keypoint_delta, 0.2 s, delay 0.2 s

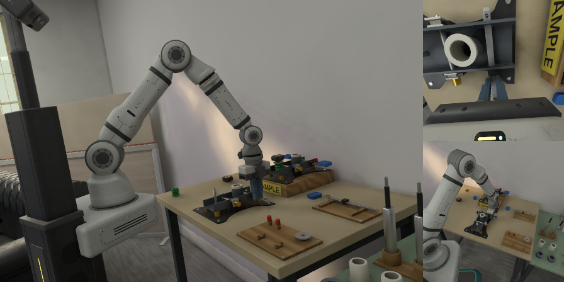R 115 377 1152, -1 100 -1, 87 2 49, 11. Base. Camera 417, -2 13 99, 99 14 0

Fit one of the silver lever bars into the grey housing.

R500500500487500493513501507
